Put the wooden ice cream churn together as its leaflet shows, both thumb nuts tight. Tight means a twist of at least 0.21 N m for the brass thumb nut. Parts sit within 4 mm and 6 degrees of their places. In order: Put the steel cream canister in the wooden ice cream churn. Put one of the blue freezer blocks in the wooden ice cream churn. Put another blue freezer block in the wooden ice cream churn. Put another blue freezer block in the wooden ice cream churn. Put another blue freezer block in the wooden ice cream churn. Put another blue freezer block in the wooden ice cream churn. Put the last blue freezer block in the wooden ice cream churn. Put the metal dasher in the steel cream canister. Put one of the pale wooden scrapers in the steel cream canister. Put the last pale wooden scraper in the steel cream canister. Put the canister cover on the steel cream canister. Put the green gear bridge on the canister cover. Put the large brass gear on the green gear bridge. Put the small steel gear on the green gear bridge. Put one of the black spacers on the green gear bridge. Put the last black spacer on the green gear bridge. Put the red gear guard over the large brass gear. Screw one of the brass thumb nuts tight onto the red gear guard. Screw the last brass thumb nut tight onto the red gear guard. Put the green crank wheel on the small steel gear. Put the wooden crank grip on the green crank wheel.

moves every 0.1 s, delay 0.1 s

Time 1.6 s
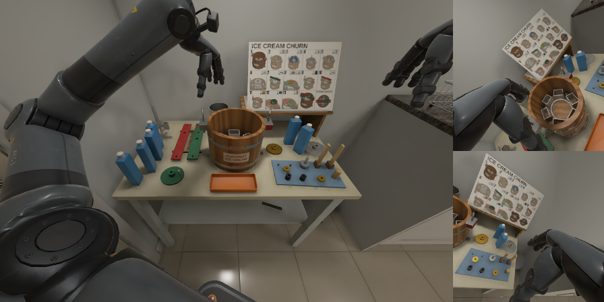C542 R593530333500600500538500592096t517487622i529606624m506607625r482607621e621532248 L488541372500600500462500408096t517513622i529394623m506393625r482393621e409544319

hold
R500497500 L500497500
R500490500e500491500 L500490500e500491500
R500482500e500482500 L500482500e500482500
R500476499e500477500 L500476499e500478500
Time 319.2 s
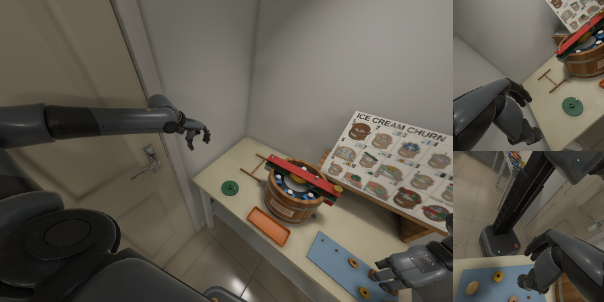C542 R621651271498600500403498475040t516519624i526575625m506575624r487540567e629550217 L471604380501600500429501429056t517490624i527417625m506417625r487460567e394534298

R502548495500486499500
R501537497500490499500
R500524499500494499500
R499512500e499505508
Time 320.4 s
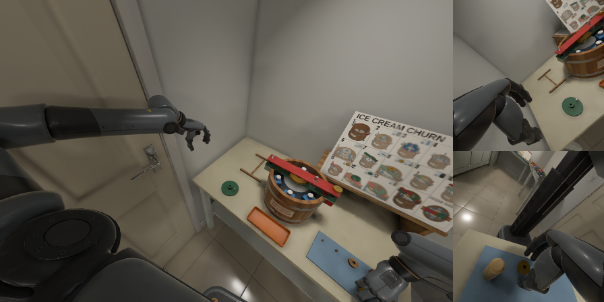C542 R622678268500600500410500456040t516519624i526575625m506575624r487540567e628565227 L471604380501600500429501429056t517490624i527417625m506417625r487460567e394535298

hold
Rt500505500i499494500m500495500
Rt500504500i499494500m500495500
Rt500504500i499494500
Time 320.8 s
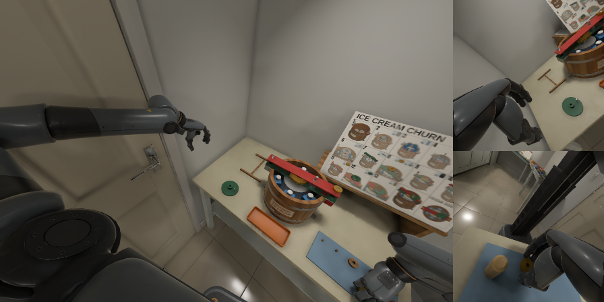C542 R622679268500600500410500456028t517525624i525568625m506569624r487540567e628566227 L471604380501600500429501429056t517490624i527417625m506417625r487460567e394535298

Rt500499500i500499500m500495500
Rm500498500
Rt501507498i500495498m500498499r500500499
Rt502514497i499492498m500497498r500500497
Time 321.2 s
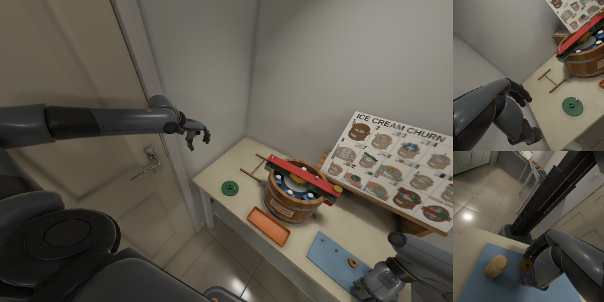C542 R622679268500600500410500456026t516524624i525566625m506566625r487540567e628566227 L471604380501600500429501429056t517490624i527417625m506417625r487460567e394535298

Rt501511498i499494499m500498499
Rt501511498i499493499m500497499r500500497
R499499499t501511498i499493498m500496499r500500497
R500493500r500500497
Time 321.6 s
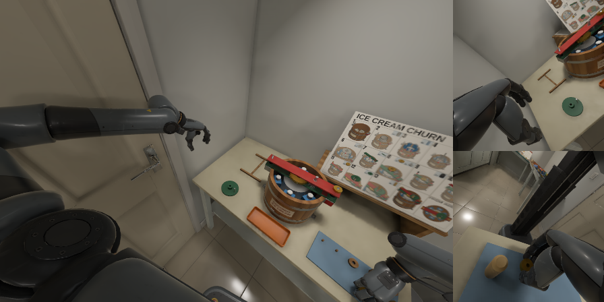C542 R622679268500600500410500456023t516526623i525565625m506566624r487540563e628565227 L471604380501600500429501429056t517490624i527417625m506417625r487460567e394535298

R500486500500501500500m500495498r500500497
R500475501500504500500t502512497i499493498r500500497
R498466502500507500500
R496456507500511500500t502514497i499492498r500501497
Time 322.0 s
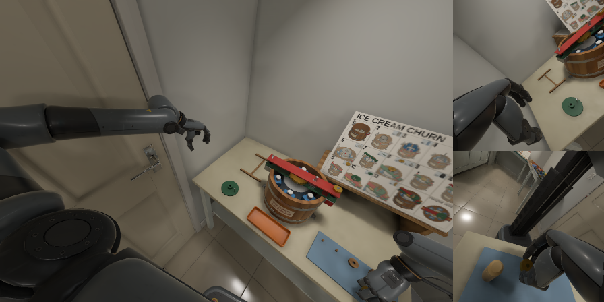C542 R622671268500600500409500459023t516526624i525565625m506566624r487540560e629559222 L471604380501600500429501429056t517490624i527417625m506417625r487460567e394535298

R493450512500515501500t502515496i499491498m500494498e500470484
R490449518500517501500t502516496e499472486
R486452523500519501500i499491497r500501499e498477488
R483457528500520501500t503515496
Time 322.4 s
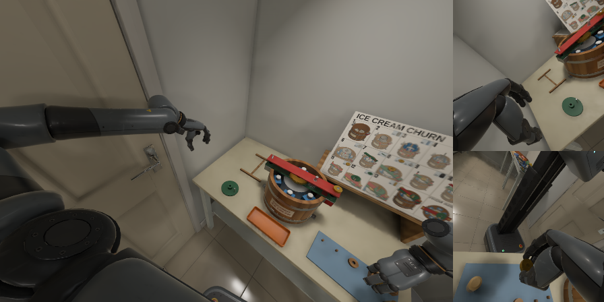C542 R618649275500600500402500482022t516527623i525565625m506566624r487541557e628546215 L471604380501600500429501429056t517490624i527417625m506417625r487460567e394535299

R482462532500521501500
R480467535500522501500
R478471538500522501500
R477475540500522501500
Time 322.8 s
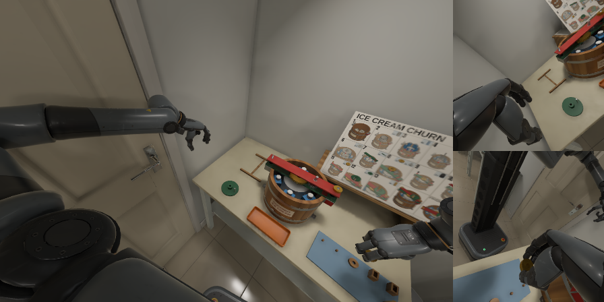C542 R609633290500600500401500514022t516527623i525565625m506566624r487542557e628542214 L471604380501600500429501429056t517490624i527417625m506417625r487460567e394535298

R476478541500522501500
R475481542501522500500
R474484543501522500500e500496518
R474486544501521500500
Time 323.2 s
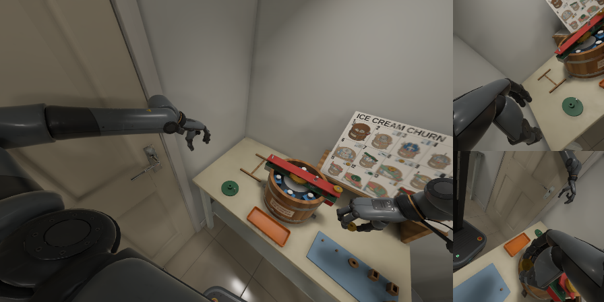C542 R598624308500600500411500547022t516527623i525565625m506566624r487542557e628541220 L471604380501600500429501429056t517490624i527417625m506417625r487460567e394535298

R474488545501521500500
R473491545501522500500
R474492546501522500500
R473493546501521500500
